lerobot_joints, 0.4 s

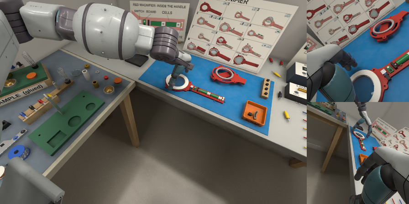R joints 60 91 -43 116 128 -50 -60, 540 -378 69, 1 19 -98, 39 90 18, 38, tips 21 29 153, 30 87 155, 6 87 154. L joints 116 54 -100 122 45 -65 71, 695 155 36, 2 1 -100, -99 14 -2, 119, tips 21 14 151, 30 -129 153, 5 -131 154. Torso joints 419. Base. Camera 207 34 499, 53 27 -80, 46 -89 0
{"right_j1.pos": 59.8, "right_j2.pos": 90.6, "right_j3.pos": -43.4, "right_j4.pos": 115.8, "right_j5.pos": 128.2, "right_j6.pos": -49.8, "right_j7.pos": -59.7, "right_grip.pos": 32, "right_thumb_x.pos": 21.3, "right_thumb_y.pos": 28.8, "right_thumb_z.pos": 153.3, "right_index_x.pos": 29.6, "right_index_y.pos": 87.1, "right_index_z.pos": 154.8, "right_middle_x.pos": 5.7, "right_middle_y.pos": 87.1, "right_middle_z.pos": 154.5, "left_j1.pos": 115.7, "left_j2.pos": 54.2, "left_j3.pos": -100.0, "left_j4.pos": 121.6, "left_j5.pos": 45.0, "left_j6.pos": -64.8, "left_j7.pos": 71.5, "left_grip.pos": 100, "left_thumb_x.pos": 21.4, "left_thumb_y.pos": 13.7, "left_thumb_z.pos": 151.5, "left_index_x.pos": 29.6, "left_index_y.pos": -129.4, "left_index_z.pos": 153.2, "left_middle_x.pos": 5.2, "left_middle_y.pos": -130.5, "left_middle_z.pos": 154.1, "t1.pos": 419.1, "forward.pos": 0.0, "left.pos": 0.0, "turn_left.pos": 0.0}

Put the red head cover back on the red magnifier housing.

{"right_j1.pos": 59.6, "right_j2.pos": 90.5, "right_j3.pos": -43.6, "right_j4.pos": 115.6, "right_j5.pos": 128.1, "right_j6.pos": -49.7, "right_j7.pos": -59.8, "right_grip.pos": 32, "right_thumb_x.pos": 21.7, "right_thumb_y.pos": 29.4, "right_thumb_z.pos": 153.6, "right_index_x.pos": 29.6, "right_index_y.pos": 87.6, "right_index_z.pos": 154.8, "right_middle_x.pos": 5.7, "right_middle_y.pos": 87.3, "right_middle_z.pos": 154.5, "left_j1.pos": 116.4, "left_j2.pos": 45.0, "left_j3.pos": -98.2, "left_j4.pos": 114.0, "left_j5.pos": 48.6, "left_j6.pos": -67.0, "left_j7.pos": 71.4, "left_grip.pos": 100, "left_thumb_x.pos": 21.3, "left_thumb_y.pos": 14.6, "left_thumb_z.pos": 151.5, "left_index_x.pos": 29.6, "left_index_y.pos": -129.5, "left_index_z.pos": 153.1, "left_middle_x.pos": 5.4, "left_middle_y.pos": -130.3, "left_middle_z.pos": 153.8, "t1.pos": 421.4, "forward.pos": 0.0, "left.pos": 0.0, "turn_left.pos": 0.0}
